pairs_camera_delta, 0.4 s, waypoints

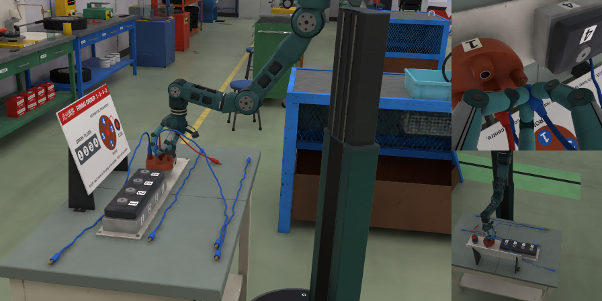R -248 2 1999, -50 86 -8, -55 -39 -73, 7, tips 0 -6 147, 13 8 151, -13 7 150. Base. Camera 1659, 3 -94 -34

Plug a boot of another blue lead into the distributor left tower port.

position x=+0 y=+4 z=+1 rotation rx=+0.0 ry=+0.1 rz=+0.0 grip=-3 thumb thumb_x=+0 thumb_y=+1 thumb_z=-1 index index_x=-28 index_y=-9 index_z=-18 middle middle_x=+28 middle_y=-8 middle_z=-18 | base forward=+0 left=+0 turn_left=+0.0
